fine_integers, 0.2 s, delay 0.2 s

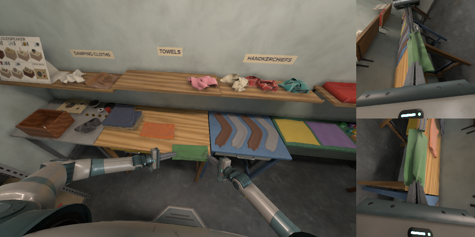R 511 -167 811, 70 50 -51, 60 0 80, 3. L 510 75 810, 46 -82 -33, -58 1 -82, 2. Base. Camera 133 8 1607, 67 7 -74, 10 -100 0
51080,-16699,81066,15262,19899,13574,271,51024,7493,80970,12652,-22218,18095,239,0,0,0

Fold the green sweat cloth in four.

50209,-16790,80926,15184,19853,13619,0,49634,7664,80363,11871,-22823,19505,1739,3,0,0
